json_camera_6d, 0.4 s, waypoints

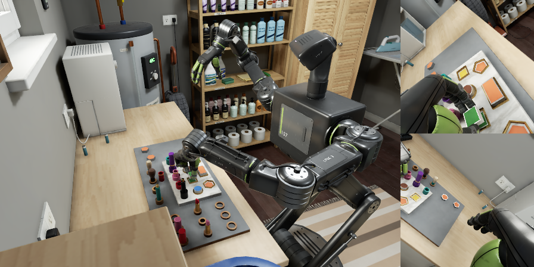R 36 -239 1189, 3 87 50, -91 23 -35, 96, tips 15 -12 123, 21 106 124, 4 106 125, -13 107 122, -28 104 102. L -32 145 990, 3 87 50, 37 46 -81, 21, tips 15 -29 124, 24 -65 125, 7 -65 125, -10 -43 56, -22 -42 51. Camera 674, -3 -87 -49
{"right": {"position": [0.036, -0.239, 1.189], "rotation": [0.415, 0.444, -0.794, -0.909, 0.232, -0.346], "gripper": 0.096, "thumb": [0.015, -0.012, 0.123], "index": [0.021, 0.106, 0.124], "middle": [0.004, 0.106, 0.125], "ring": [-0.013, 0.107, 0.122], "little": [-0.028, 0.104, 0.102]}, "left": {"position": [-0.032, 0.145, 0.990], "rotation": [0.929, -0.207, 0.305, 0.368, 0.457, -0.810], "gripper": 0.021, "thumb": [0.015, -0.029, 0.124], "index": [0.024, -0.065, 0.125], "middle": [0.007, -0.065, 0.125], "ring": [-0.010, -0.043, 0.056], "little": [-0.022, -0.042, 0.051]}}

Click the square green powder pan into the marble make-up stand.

{"right": {"position": [0.036, -0.239, 1.190], "rotation": [0.415, 0.443, -0.795, -0.909, 0.233, -0.345], "gripper": 0.096, "thumb": [0.015, -0.012, 0.123], "index": [0.021, 0.106, 0.124], "middle": [0.004, 0.106, 0.125], "ring": [-0.013, 0.107, 0.122], "little": [-0.028, 0.104, 0.102]}, "left": {"position": [-0.032, 0.150, 0.992], "rotation": [0.938, -0.191, 0.289, 0.346, 0.463, -0.816], "gripper": 0.007, "thumb": [0.016, -0.044, 0.120], "index": [0.023, -0.057, 0.123], "middle": [0.006, -0.057, 0.122], "ring": [-0.010, -0.042, 0.056], "little": [-0.021, -0.042, 0.051]}}
